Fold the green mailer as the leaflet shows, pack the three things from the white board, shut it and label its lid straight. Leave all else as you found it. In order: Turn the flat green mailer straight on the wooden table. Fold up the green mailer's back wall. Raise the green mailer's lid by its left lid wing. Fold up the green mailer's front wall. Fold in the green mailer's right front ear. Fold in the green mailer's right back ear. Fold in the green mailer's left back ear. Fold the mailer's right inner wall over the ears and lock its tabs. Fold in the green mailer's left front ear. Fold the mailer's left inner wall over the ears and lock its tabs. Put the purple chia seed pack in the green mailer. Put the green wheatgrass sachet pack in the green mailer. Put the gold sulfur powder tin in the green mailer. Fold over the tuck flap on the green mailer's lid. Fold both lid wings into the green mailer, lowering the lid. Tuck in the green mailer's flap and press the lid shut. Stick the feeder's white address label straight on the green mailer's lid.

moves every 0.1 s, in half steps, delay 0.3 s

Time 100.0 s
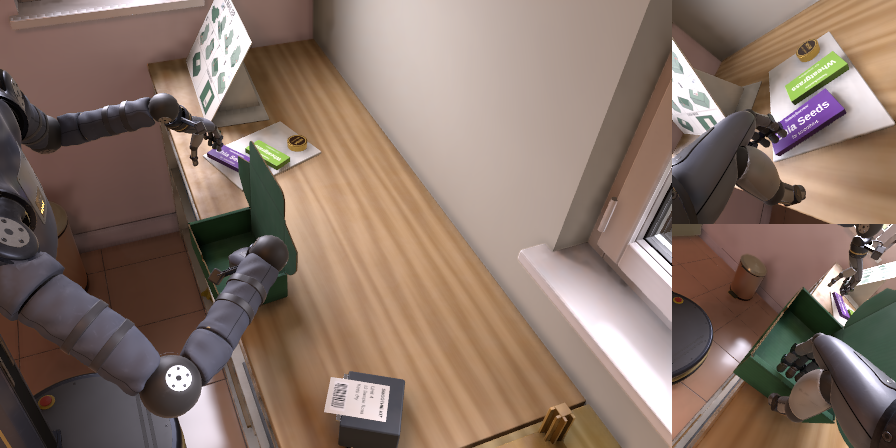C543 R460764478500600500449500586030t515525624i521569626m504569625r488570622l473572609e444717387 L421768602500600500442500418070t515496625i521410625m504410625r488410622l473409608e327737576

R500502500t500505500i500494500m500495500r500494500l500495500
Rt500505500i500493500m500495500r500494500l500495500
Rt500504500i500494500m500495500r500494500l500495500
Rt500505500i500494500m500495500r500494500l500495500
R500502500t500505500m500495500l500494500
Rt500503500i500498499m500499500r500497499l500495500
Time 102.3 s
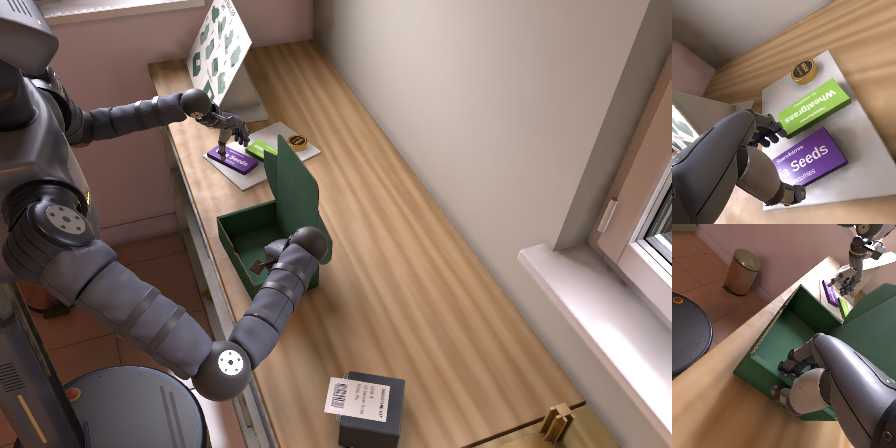C543 R478765485500600500449500586006t515536624i522556626m504556624r488554622l473554610e461717394 L438768609500600500443499418070t515496625i521410625m504410625r488410622l473409608e344737583

L505504502
hold
hold
hold
hold
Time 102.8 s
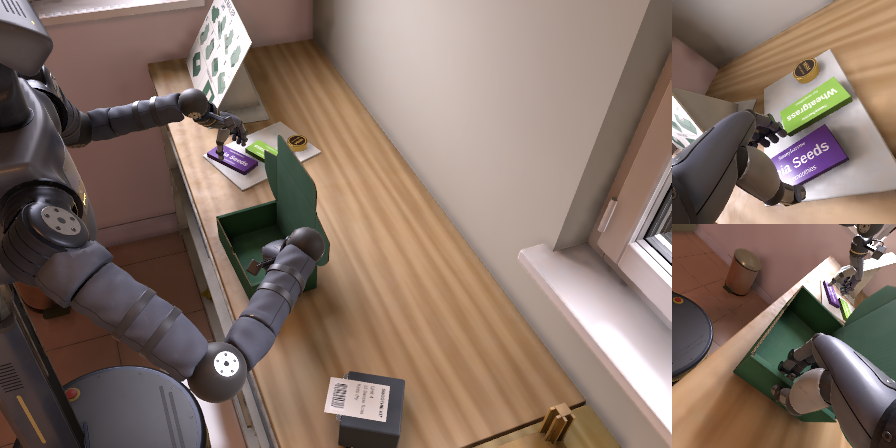C543 R477765485500600500449500586006t515536624i522556626m504556624r487554621l473554610e460717394 L437768609500600500443500418070t515496625i521410625m504410625r488410622l473409608e344737583

L500510500
L500520500
L500524500500498500500
L500522500
L499522498500498500500
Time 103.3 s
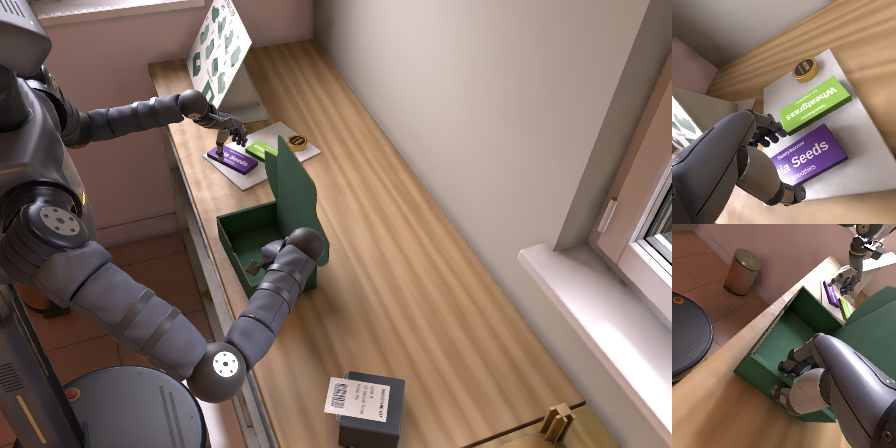C543 R477765485500600500449500586006t515536624i522556626m504556624r487554621l473554610e460717394 L437769608500600500443500418070t515496625i521410625m504410625r488410622l473409608e344737582

L499520498
L500512500
L500504500
hold
hold
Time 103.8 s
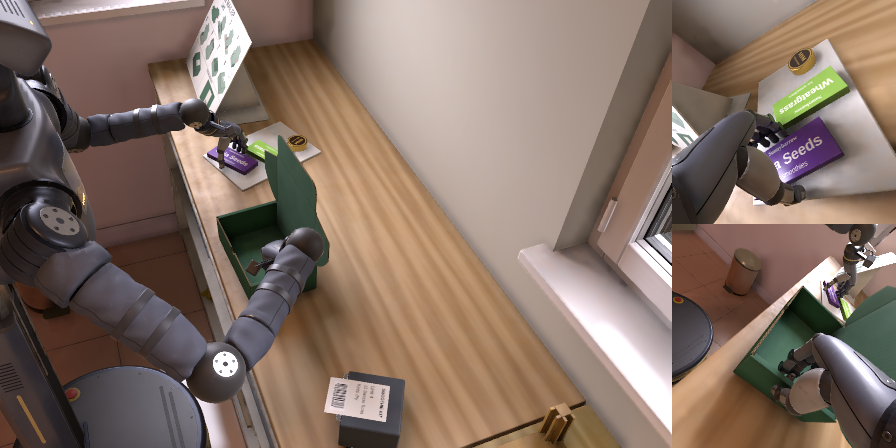C543 R477765485500600500449500586006t515536624i522556626m504556624r487554621l473554610e460717394 L437775608500600500445500417070t515496625i521410625m504410625r488410622l473409608e343739580

L500500500
hold
Rt500511496m500499499 L498500501
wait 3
Rt500513496i499491497r501497499 Lt500497500i500506500m500505500r500505500l500505501
Rt500514495i499490496m500497499l500499500
Lt500497500i500506500m500505500r500505500l500505500
Lt500497500i500506500m500505500r500505500l500504500
Lt500497500i500505500m500505500r500505500l500504500
